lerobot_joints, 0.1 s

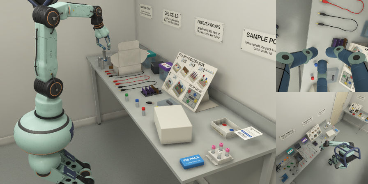R joints -44 -6 100 -9 61 54, 340 291 362, 25 20 -95, 96 -16 22, 17, tips 0 -17 146, 15 8 147, -14 9 147. Torso joints 259. Base. Camera 196 -1381 813, 18 89 -43, 98 -22 -4
{"j1.pos": -44.0, "j2.pos": -5.7, "j3.pos": 99.9, "j4.pos": -8.5, "j5.pos": 61.0, "j6.pos": 53.6, "grip.pos": 12, "thumb_x.pos": 0.0, "thumb_y.pos": -17.0, "thumb_z.pos": 146.4, "index_x.pos": 14.6, "index_y.pos": 7.8, "index_z.pos": 146.6, "middle_x.pos": -14.4, "middle_y.pos": 8.5, "middle_z.pos": 146.6, "t1.pos": 259.4, "forward.pos": 0.0, "left.pos": 0.0, "turn_left.pos": 0.0}

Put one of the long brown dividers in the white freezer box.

{"j1.pos": -44.0, "j2.pos": -5.6, "j3.pos": 99.8, "j4.pos": -8.5, "j5.pos": 61.1, "j6.pos": 53.6, "grip.pos": 12, "thumb_x.pos": 0.0, "thumb_y.pos": -16.4, "thumb_z.pos": 146.6, "index_x.pos": 14.8, "index_y.pos": 8.0, "index_z.pos": 146.7, "middle_x.pos": -14.8, "middle_y.pos": 8.0, "middle_z.pos": 146.7, "t1.pos": 259.4, "forward.pos": 7.3, "left.pos": 20.6, "turn_left.pos": 0.6}
